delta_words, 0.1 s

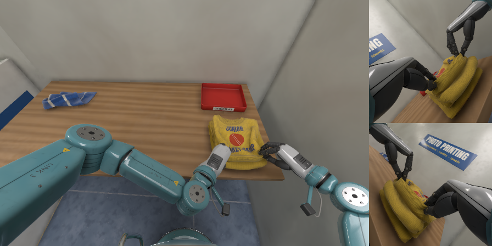R 284 478 257, -34 77 54, -40 -64 66, 0, tips 13 38 125, 22 50 126, 7 53 127. L 141 480 257, 34 77 54, -41 64 -65, 0, tips 15 -45 125, 23 -57 127, 4 -41 120. Base. Head 0 50. Camera 581, 0 77 64, 100 0 0

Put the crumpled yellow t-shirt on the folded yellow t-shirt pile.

R right 1 down 1 near 8 tipaway 0t507538480i495474485m498484491 L down 1 near 9t505465481i495532485m501502498
